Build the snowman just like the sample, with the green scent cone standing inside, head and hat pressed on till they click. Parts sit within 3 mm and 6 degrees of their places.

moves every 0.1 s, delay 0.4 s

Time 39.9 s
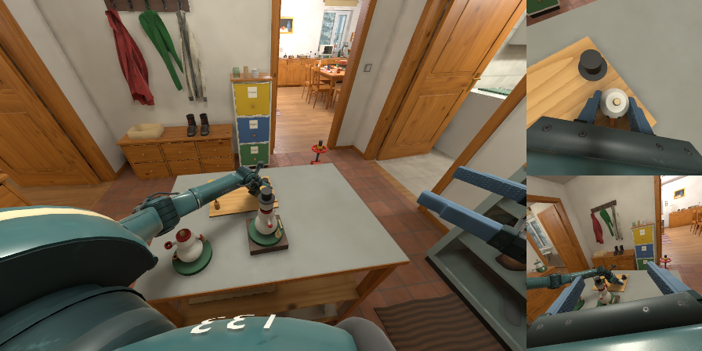C538 R569545303450508586586502550110e615588200 L503643401536581546579499439044e434587319

L479466479500519500500
L479472479500520500500
L479475479500520500500
L479478479499520500500
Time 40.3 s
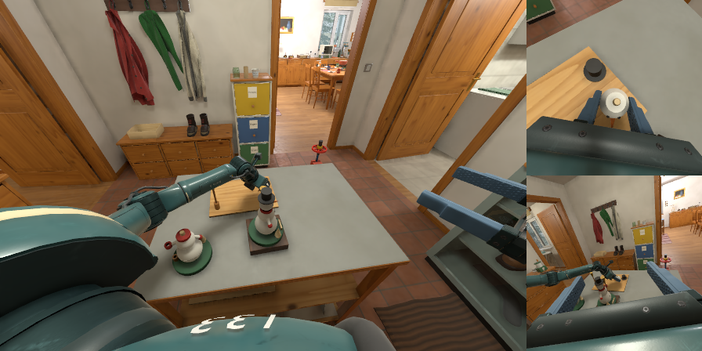C538 R569545303450508586586502550110e615588200 L499630397540581542573500432044e425582320

L481481481499520499500
L481484482500520499500
L481487482500520500500
L482489482500520500500
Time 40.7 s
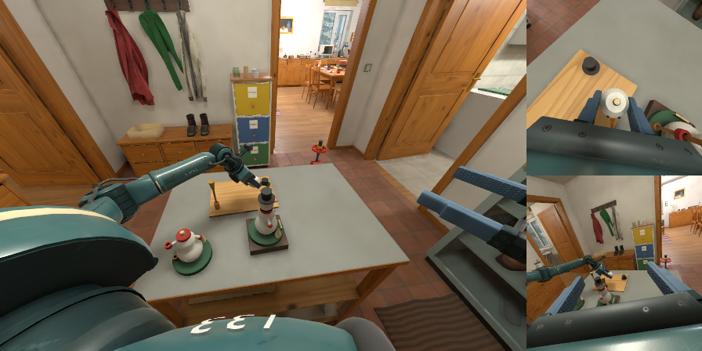C538 R569545303450508586586502550110e615588200 L490617388550581530551501414044e412574317

L483491482499520500500
L483494483499519500500
L483496484500519500500
L483498484500519500500
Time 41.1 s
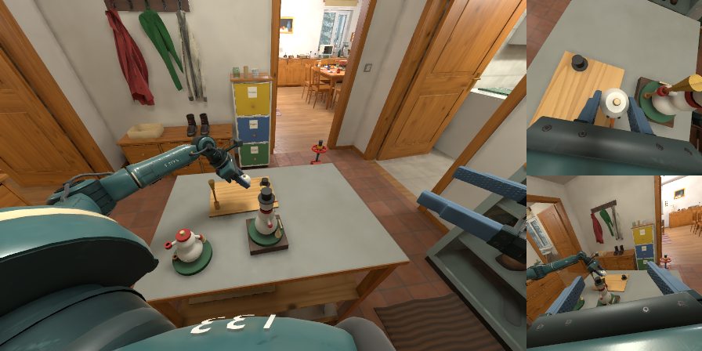C538 R569545303450508586586502550110e615588200 L482610380556581515524501403044e404569314

L484499484500520500500
L483499484500520500500
L483499485500519500500
L482500484500519501500
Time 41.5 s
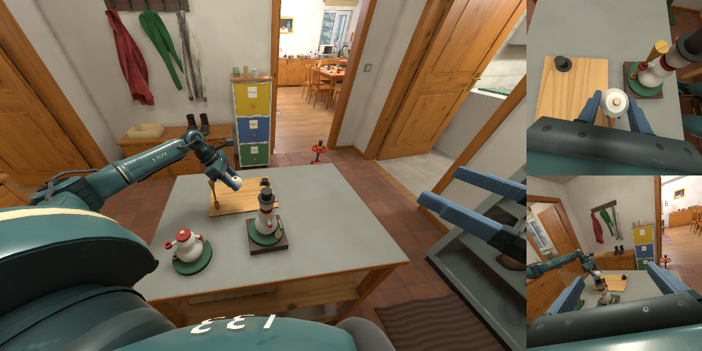C538 R569545303450508586586502550110e615588200 L475607373558581498496501400044e400566312

L482500483500519501500
L481500483500519500500
L480500483499519500500
L479500482499520500500
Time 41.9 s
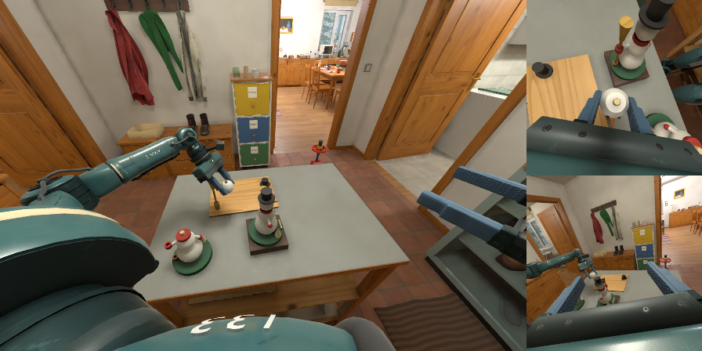C538 R569545303450508586586502550110e615588200 L468606366555581482468501405044e399565311

L478500482500520500500
L477500481500520500500
L476500481500519501500
L476501480500519501500
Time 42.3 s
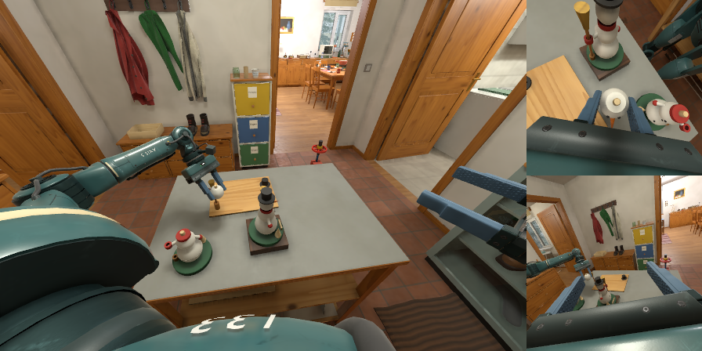C538 R569545303450508586586502550110e615588200 L460607359548582468443501418044e398563311

L475501480500519500500
L475500480500520500500
L475499481499519500500
L479499484499515500500
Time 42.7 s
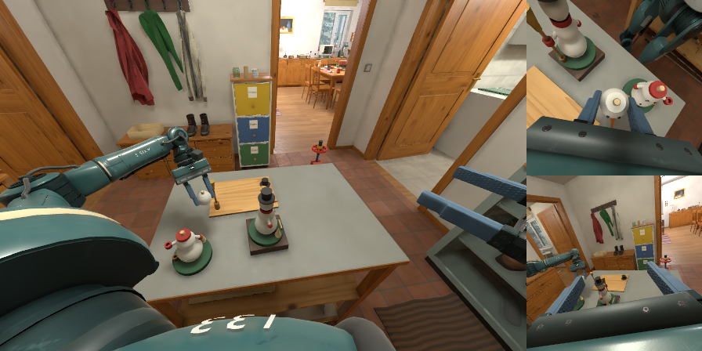C538 R569545303450508586586502550110e615588200 L450607351537582456422502438044e395561309

L484500489500510500500
L492500494500506501500
L497500498
hold
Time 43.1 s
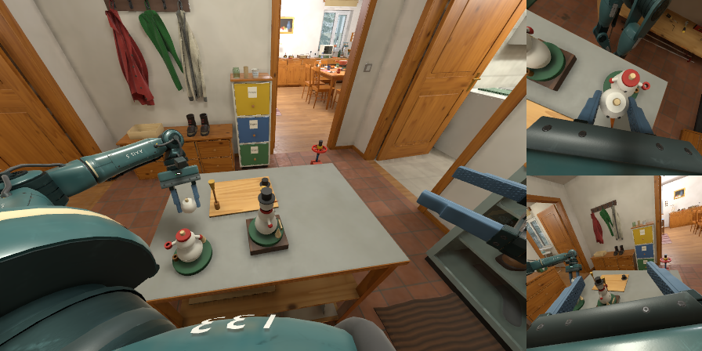C538 R569545303450508586586502550110e615588200 L440607342522582447407501463044e391557306

hold
L503500491
L506501482
L508501474
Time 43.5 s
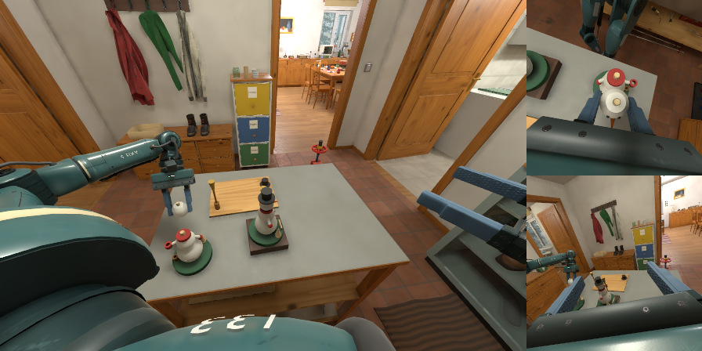C538 R569545303450508586586502550110e615588200 L436607339516582445404501472044e390555304

L508501471
L507502475
L505503483
L502506492
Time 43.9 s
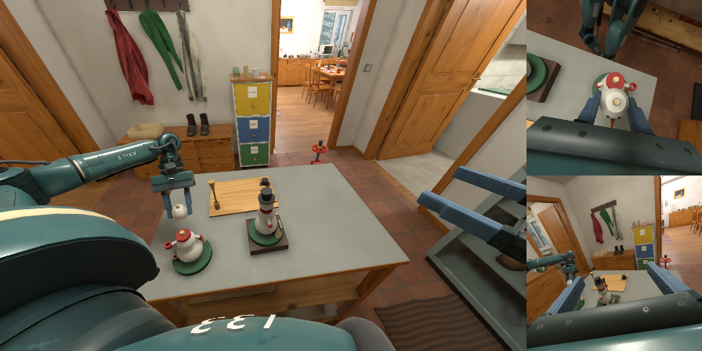C538 R569545303450508586586502550110e615588200 L437607336516582445404501472044e388553303

L501508497
L500508499
L500507500500501500500
L500505500
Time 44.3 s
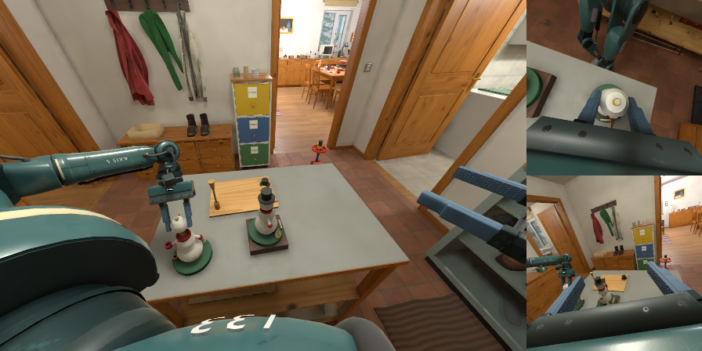C538 R569545303450508586586502550110e615588200 L440608326516582446404500472044e385546299

hold
hold
hold
L500505500
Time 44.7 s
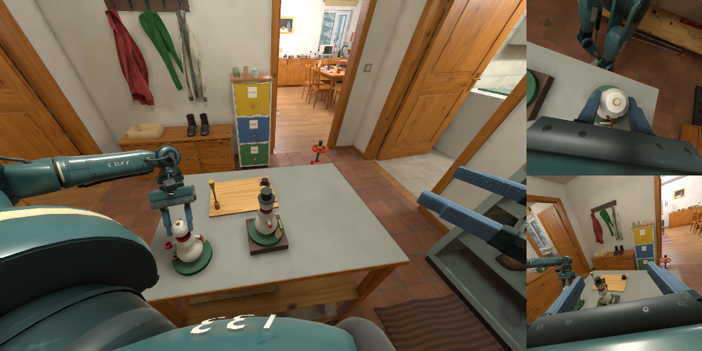C538 R569545303450508586586502550110e615588200 L440611325516582445404501472044e385547299

L500507500
L500509500
L500510501
L500508501
hold
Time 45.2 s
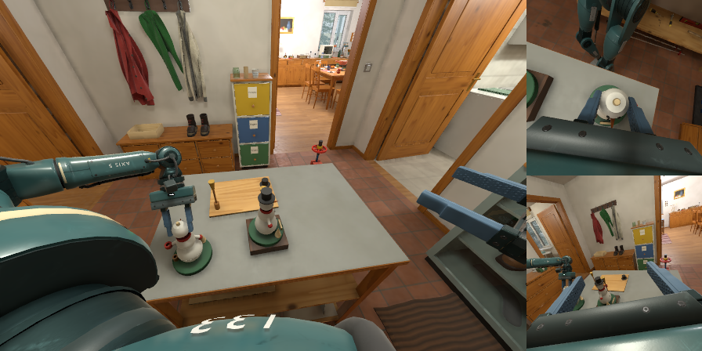C538 R569545303450508586586502550110e615588200 L440612325516582445404501473044e385548299

L500504500
L500501500501499500500
L500497500
L500494500
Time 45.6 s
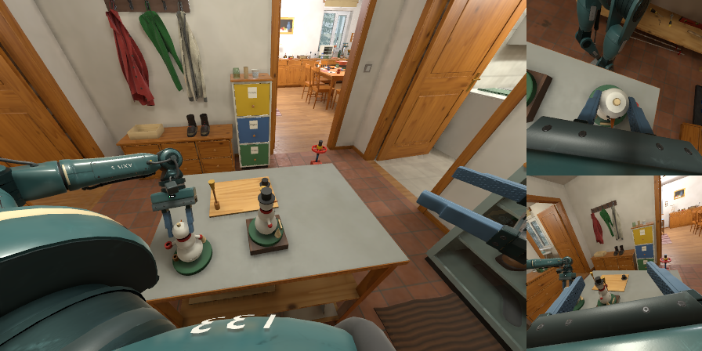C538 R569545303450508586586502550110e615588201 L440613325516582445404501473045e385549300

L500494501
hold
hold
hold
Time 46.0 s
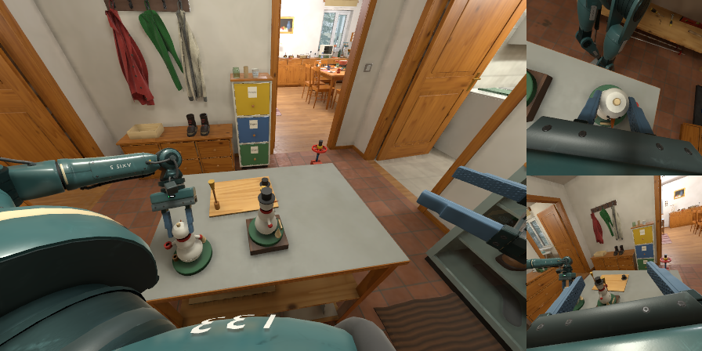C538 R569545303450508586586502550110e615588200 L440613325516582445404501473044e385548299

hold
L500502500
L500505499500500500517
hold
hold
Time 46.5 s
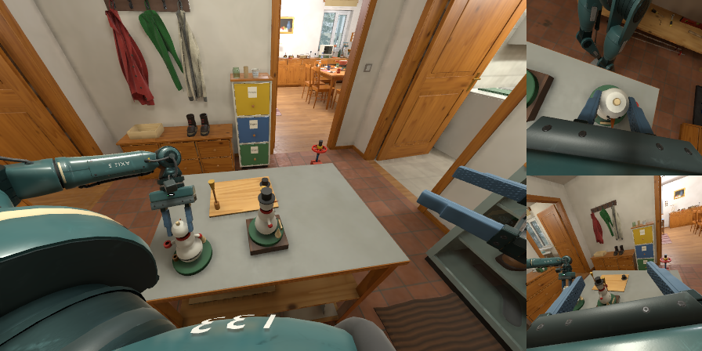C538 R569545303450508586586502550110e615588200 L440611325516582445404501473044e385547299

L499500500
L499499501
L498492505
L498485510500499500472
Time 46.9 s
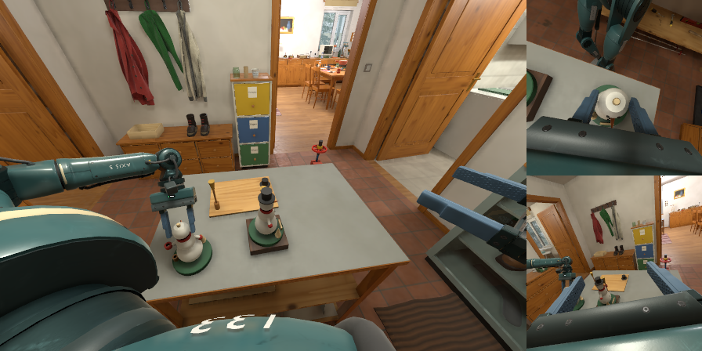C538 R569545303450508586586502550110e615588200 L440613325516582445404501473059e385548299

L498482515500495500500
L500484517499490500500
L501487517498486499500
L502490516497483499500
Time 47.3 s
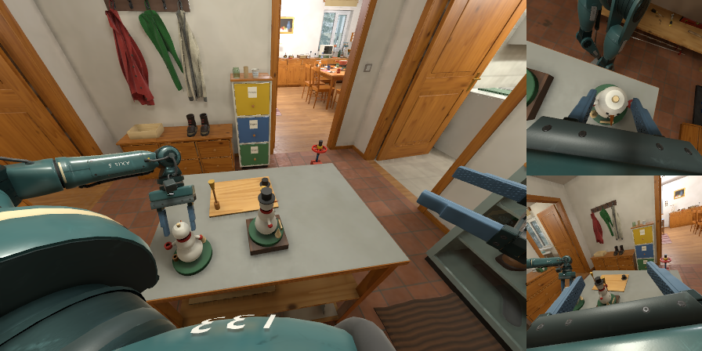C538 R569545303450508586586502550110e615588200 L439610326516582445404501472061e385547299

L503492515498482499500
L503493515498481499500
L503495514498482498500
L503496514498482498500
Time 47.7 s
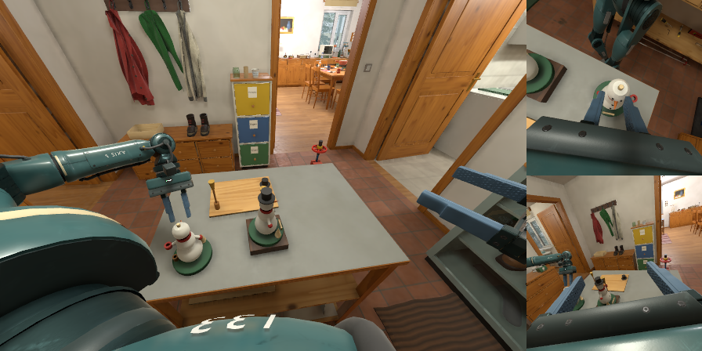C538 R569545303450508586586502550110e615588200 L439604333526581447409501458033e385547300

L502496514498482498500
L502496514498481498500
L502497513499482498500
L502498513499482498500
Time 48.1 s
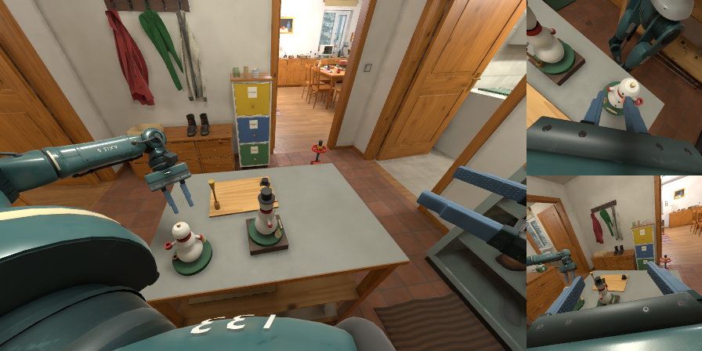C538 R569545303450508586586502550110e615588200 L441601339541578453424501435033e385546299

L502498513499482498500
L502499513499482498500
L502500513499482498500
L502500513499482498500
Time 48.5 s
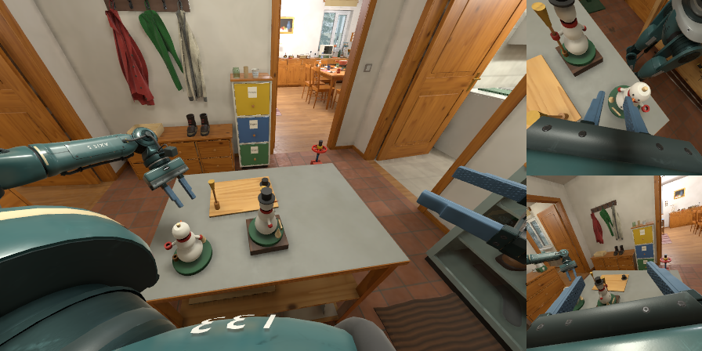C538 R569545303450508586586502550110e615588200 L441600345555576464444501417033e384542297

L501502513499481497500
L501503513500481497500
L501505514500482498500
L501507514500482498500
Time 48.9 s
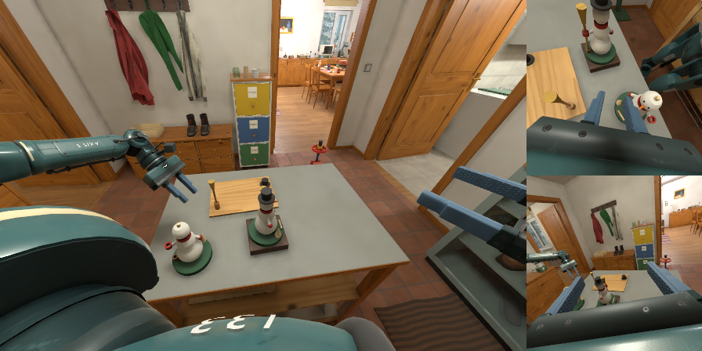C538 R569545303450508586586502550110e615588200 L442599351565573479468501405033e383537295

L500509515500482497500
L500511515500482497500
L500513516501482498500
L500515516501482498500
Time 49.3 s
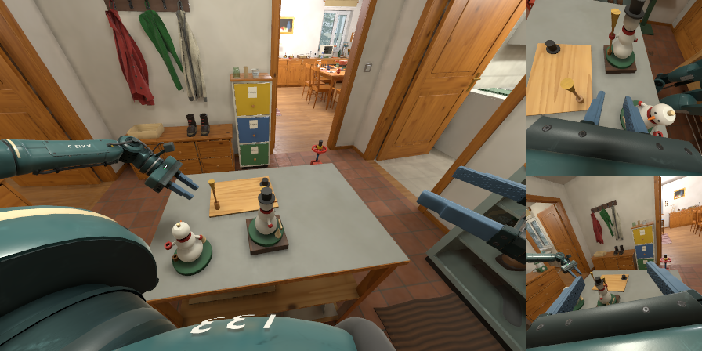C538 R569545303450508586586502550110e615588200 L443601357571571497495501400033e382533293

L500517517501481497500
L500519517501481497500
L499521517501482498500
L498522517501483498500
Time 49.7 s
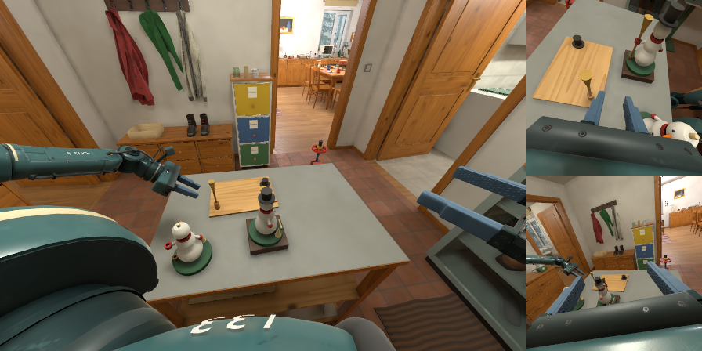C538 R569545303450508586586502550110e615588200 L443606363572568516521501402033e382532292

L498520514501486499500
L499514510501490499500
L500507505500494500500
L500502502500498500500
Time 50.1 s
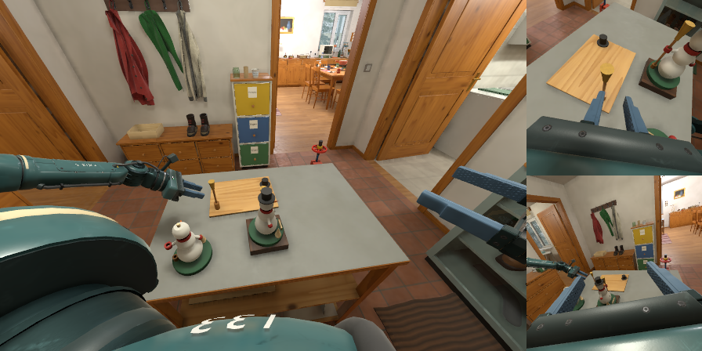C538 R569545303450508586586502550110e615588200 L442614371567565536547500412033e382535293

hold
hold
hold
hold
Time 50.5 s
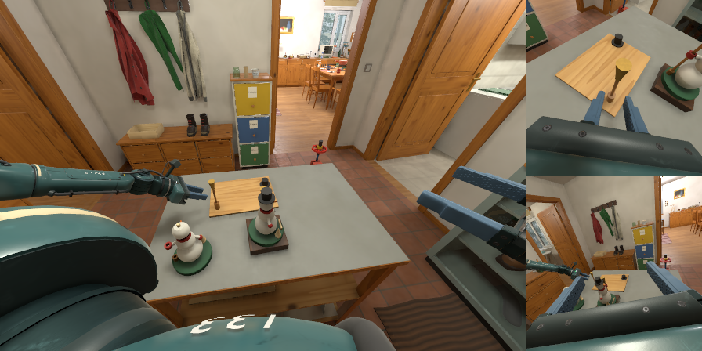C538 R569545303450508586586502550110e615588200 L442619374563564545558500418033e382539295

hold
L501499500
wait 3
L505502504
L511504507
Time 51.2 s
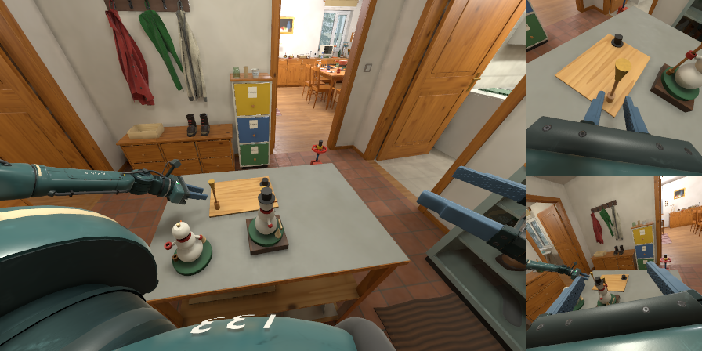C538 R569545303450508586586502550110e615588200 L442619374563564544557500418033e382539295

L515506509
L514505510
L513505509
L511503508
L506502504
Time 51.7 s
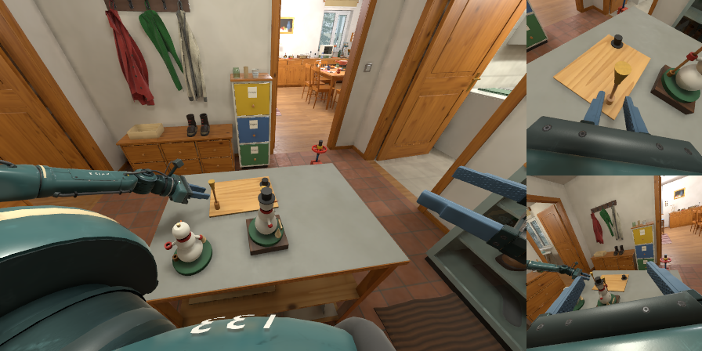C538 R569545303450508586586502550110e615588200 L444620376563564544557500418033e383542296

hold
L500500500
L500500500501500500466
hold
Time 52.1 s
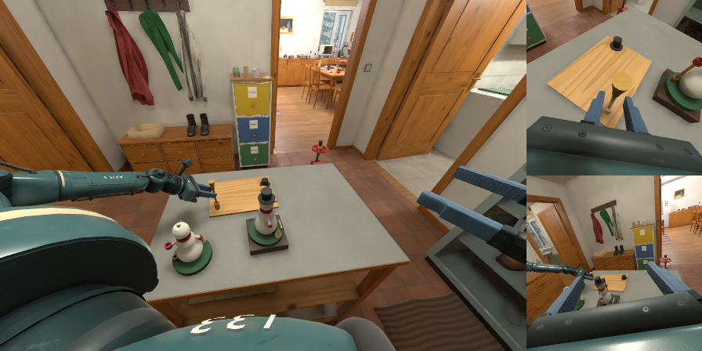C538 R569545303450508586586502550110e615588200 L450622379563564544557500418033e385548298

hold
hold
hold
hold
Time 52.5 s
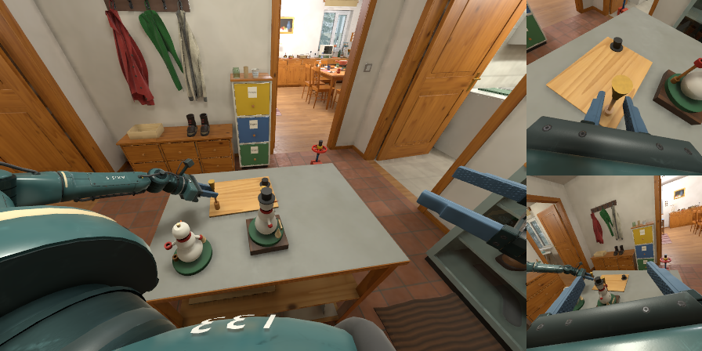C538 R569545303450508586586502550110e615588200 L450622380563563545558501418028e385549298

hold
hold
L500491500
L500482500
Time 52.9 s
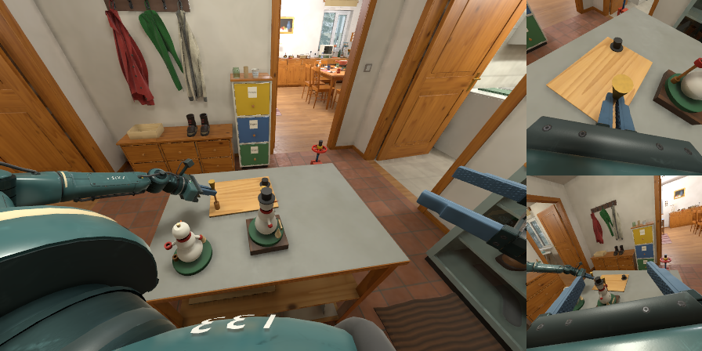C538 R569545303450508586586502550110e615588200 L450622380563563545558501418006e385549298

L500473500
L500469499
L496469493499501500500
L492471485499503500500
L485474473500506500500
